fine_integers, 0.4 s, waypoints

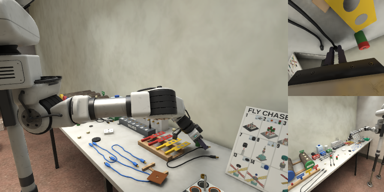R 916 82 38, 59 -19 -78, 29 96 0, 13. Base. Camera 340 -625 504, 34 91 -22, 93 -36 -4
91606,8194,3816,3647,24496,-1337,1286,0,0,0

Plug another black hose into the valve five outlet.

91358,7009,13217,5173,25451,-1438,0,-2,8,4
